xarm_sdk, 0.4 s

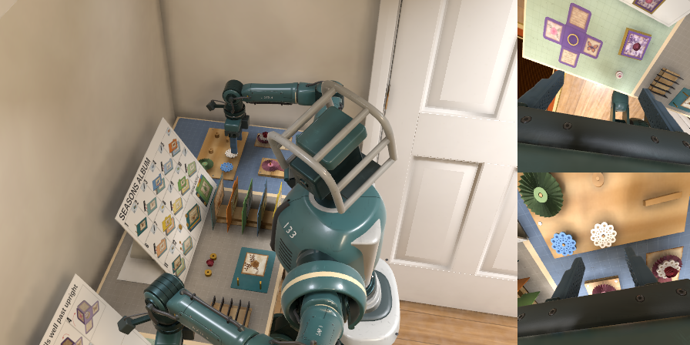R 293 -591 73, -1 1 -100, -16 -99 -1, 59. L 356 322 283, 0 0 -100, 0 -100 0, 110. Base. Camera 143 1019 1461, 4 -73 -69, -100 -3 -2
right.set_servo_cartesian([293.2, -590.5, 73.1, -179.5, 0.5, -9.1])
right.set_gripper_position(459)
left.set_servo_cartesian([355.5, 321.9, 283.0, -180.0, 0.0, 0.1])
left.set_gripper_position(850)
base.move(0.0, 0.0, 0.0)

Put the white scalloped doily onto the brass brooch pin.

right.set_servo_cartesian([314.0, -598.3, 56.5, -179.7, 0.1, -9.5])
right.set_gripper_position(436)
left.set_servo_cartesian([355.6, 321.9, 283.2, -180.0, 0.0, 0.1])
base.move(-0.1, 0.2, 0.0)
